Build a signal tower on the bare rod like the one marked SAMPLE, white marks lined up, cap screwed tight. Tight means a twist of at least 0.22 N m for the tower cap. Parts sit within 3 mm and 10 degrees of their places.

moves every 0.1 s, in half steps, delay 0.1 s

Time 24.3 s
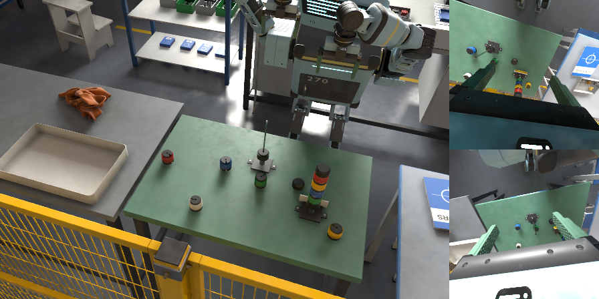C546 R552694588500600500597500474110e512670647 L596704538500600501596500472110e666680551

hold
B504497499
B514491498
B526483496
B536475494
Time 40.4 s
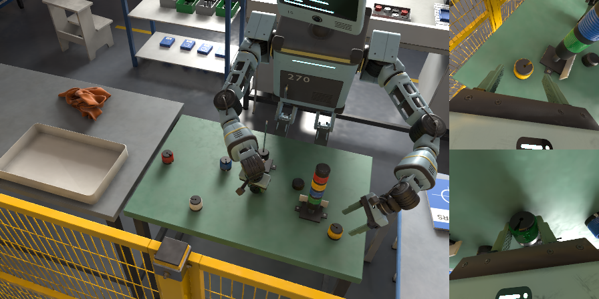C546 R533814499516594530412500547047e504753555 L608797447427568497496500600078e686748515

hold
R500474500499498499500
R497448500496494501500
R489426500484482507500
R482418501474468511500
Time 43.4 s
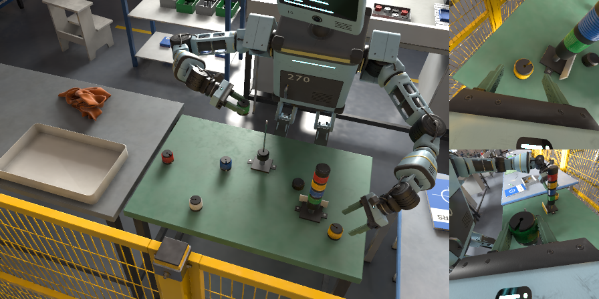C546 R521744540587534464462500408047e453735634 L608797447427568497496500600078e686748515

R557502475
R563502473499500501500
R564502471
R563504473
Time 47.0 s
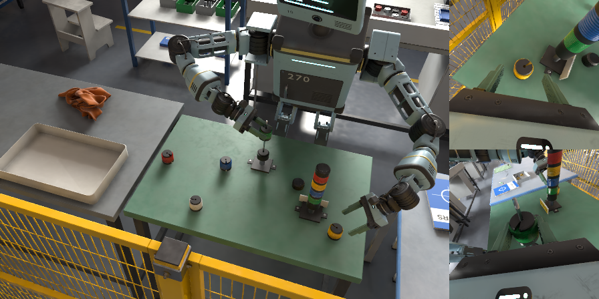C546 R543771530581534453450500413047e454727613 L608797447427568497496500600078e686748515

R499566496500556500500
R499552496500556500500
R499542496501556501500
R499530496501556501500
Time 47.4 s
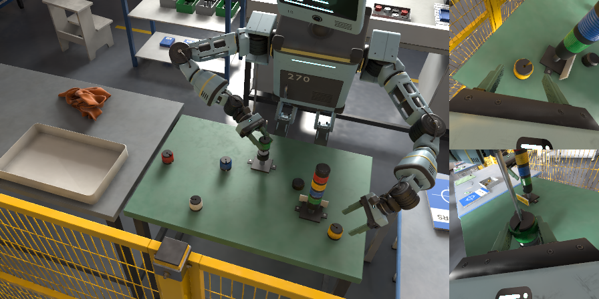C546 R542785529556534424419500441047e454734613 L608797447427568497496500600078e686748515

R500520497500556500500
R500510497500550500500e528564451
R501502499500540500500e529560461
R501502499500528500500
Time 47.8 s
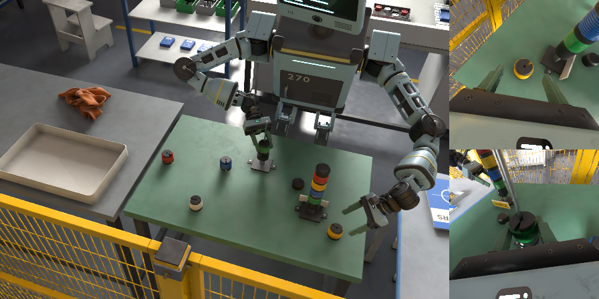C546 R541789529522534409403500477047e459745603 L608798447427568497496500600078e686748515

R503504500500516500500
R506512500
R506516500
R506512500
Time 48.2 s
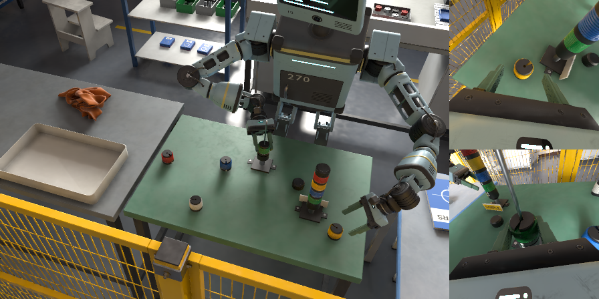C546 R540791529511534407401499488047e462752599 L608797447427568497496500600078e686748515

hold
R504502501
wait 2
R504502501501498499531
R501500501501496499500
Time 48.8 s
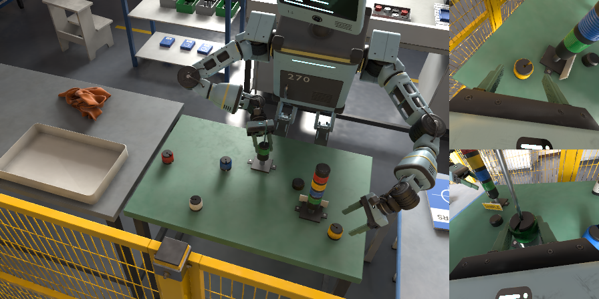C546 R540792529511534407401499488047e463753599 L608797447427568497496500600078e686748515

R499498501501488499500
R499498504500474500500
R497498511501458501500
R491494520504446501500
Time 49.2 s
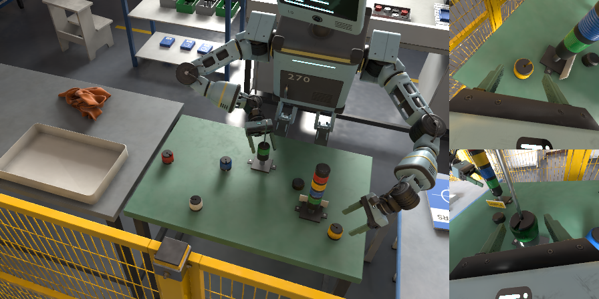C546 R541792529521534408402500478078e460749603 L608797447427568497496500600078e686748515

R476484532508444503500
R463474542513446507500
R453476532517470509500
R446488513518500510500
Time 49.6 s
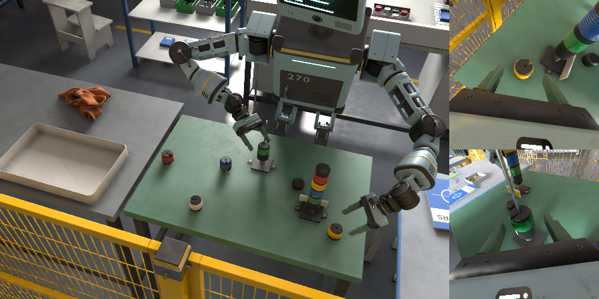C546 R536789536553540425418499442078e453734620 L608797447427568497496500600078e686748515

R442502503520518514500e497452517
R438514496524534516500e498480513
R435524491528550515500e500500494
R435528488530556513500e500512480
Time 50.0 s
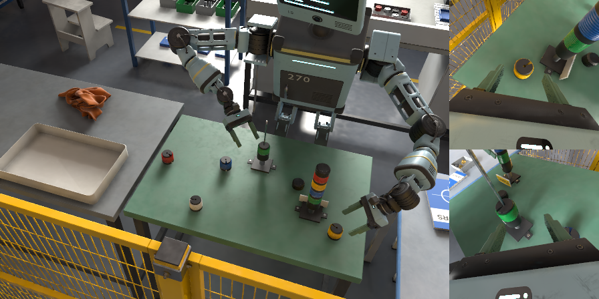C546 R524789537541556428413500451078e452724626 L608797447427568497496500600078e686748515

R435528488530556510500e503516469
R438526491528556506500e503512463
R444524491527552505500e502502456
R455518494521540502500e505496462
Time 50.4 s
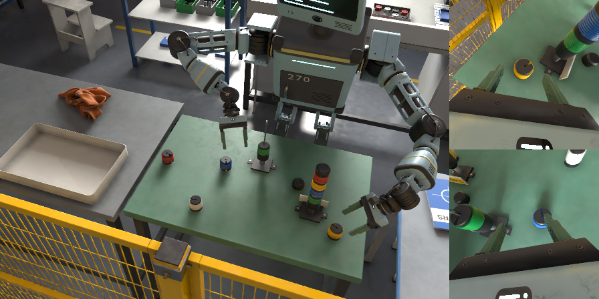C546 R510795535507573432400501490078e453726620 L608797447427568497496500600078e686748515

R469512497514528500500
R483506497508516500500
hold
hold
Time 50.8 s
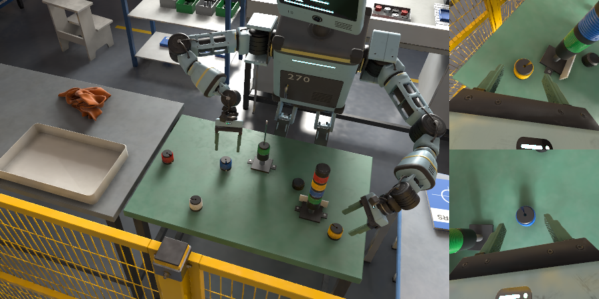C546 R503798534493581442401500513078e453726614 L608797447427568497496500600078e686748515

hold
R499518493500504500497
R497538483500508500500
R496554473500510500494
